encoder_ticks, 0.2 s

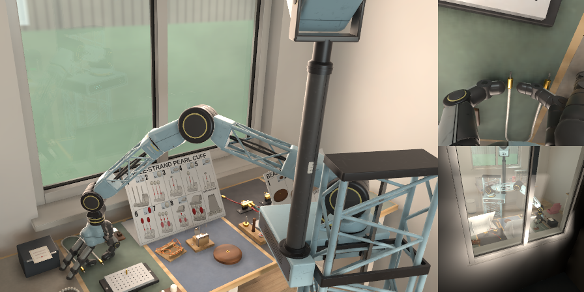R joints -60 68 14 68 -17 45 -42, 372 773 3, -1 1 -100, -49 87 2, 20, tips 0 -23 157, 30 125 157, 0 21 160, -30 124 157. Torso joints 546. Camera -957 645 1054, 89 -21 -40, -21 -98 4
1361,2823,2202,2824,1860,2560,1572,20,0,-23,157,30,125,157,0,21,160,-30,124,157,546

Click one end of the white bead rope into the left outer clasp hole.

1362,2824,2203,2824,1860,2559,1571,13,0,-18,158,30,125,157,0,16,160,-30,124,157,546
